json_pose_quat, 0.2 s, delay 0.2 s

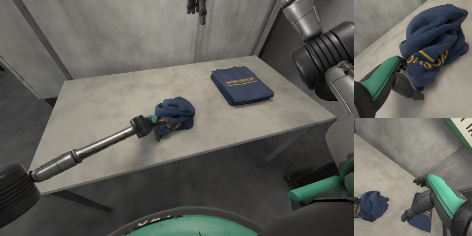R 601 -221 465, 0 0 -100, 100 0 0, 96, tips 15 -12 123, 21 106 124, 4 106 125, -13 107 122, -28 104 102. L 504 -36 15, 0 -16 -99, -99 13 -2, 89, tips 15 5 124, 21 -99 126, 4 -99 125, -12 -99 122, -27 -96 106. Base. Head -15 48. Camera 93 -20 596, 62 -17 -77, -26 -97 1
{"right": {"position": [0.601, -0.221, 0.465], "rotation": [0.002, -0.707, -0.707, 0.001], "gripper": 0.096, "thumb": [0.015, -0.012, 0.123], "index": [0.021, 0.106, 0.124], "middle": [0.004, 0.106, 0.125], "ring": [-0.013, 0.107, 0.122], "little": [-0.028, 0.104, 0.102]}, "left": {"position": [0.504, -0.036, 0.015], "rotation": [0.052, 0.655, -0.751, 0.061], "gripper": 0.089, "thumb": [0.015, 0.005, 0.124], "index": [0.021, -0.099, 0.126], "middle": [0.004, -0.099, 0.125], "ring": [-0.012, -0.099, 0.122], "little": [-0.027, -0.096, 0.106]}, "base": [0.000, 0.000, 0.000], "head": [-0.261, 0.838]}

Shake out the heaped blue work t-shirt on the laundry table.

{"left": {"rotation": [0.052, 0.655, -0.751, 0.060], "gripper": 0.074, "thumb": [0.015, -0.004, 0.124], "index": [0.021, -0.092, 0.126], "middle": [0.004, -0.091, 0.125], "ring": [-0.012, -0.091, 0.122], "little": [-0.027, -0.086, 0.109]}}
